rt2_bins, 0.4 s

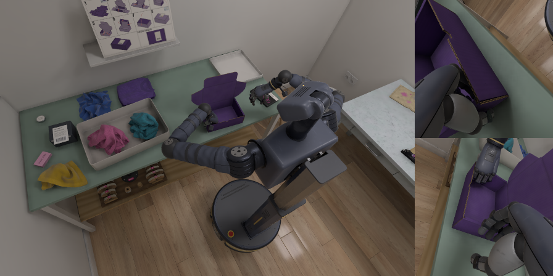R 440 -190 960, 1 0 -100, 37 93 1, 33, tips 14 23 124, 21 71 126, 4 71 125, -12 72 122, -27 74 109. L 498 117 829, 25 26 -93, 8 95 29, 10, tips 15 -34 123, 21 -60 126, 5 -60 125, -13 -58 122, -28 -57 109. Base. Camera -191 564 2001, 44 -29 -85, -47 -88 6

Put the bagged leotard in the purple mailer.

0 122 108 129 123 135 72 138 128 124 128 128 131 128 128 131 128 128 131 128 128 131 128 128 128 168 128 128 128 180 128 135 128 128 122 128 127 122 128 128 119 128 128 119 128 128 128 128
